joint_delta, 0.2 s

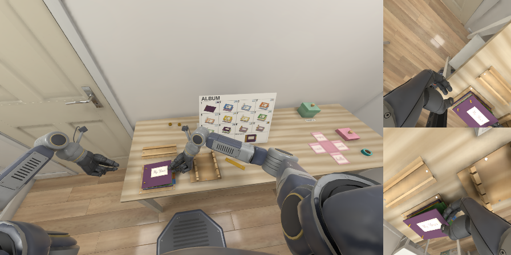R joints 32 48 -91 89 75 -73 125, 362 58 62, -33 86 -38, 8 -38 -92, 11, tips 15 35 124, 24 61 125, 7 61 126, -10 43 56, -22 42 51. L joints 79 71 -98 83 96 -85 86, 394 314 99, -16 -86 -48, -2 -49 87, 12, tips 15 -33 124, 23 -61 125, 6 -60 125, -10 -40 66, -21 -39 60. Torso joints 619. Base. Camera 109 -8 675, 63 -8 -77, -13 -99 0

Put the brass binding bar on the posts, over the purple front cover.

R522508488511510498494499t500500500i500500500m500500500r500499500l501499501 L500501501501501499501501t500499500i500500500m500500500r500500499l501500499 T499 B500500500
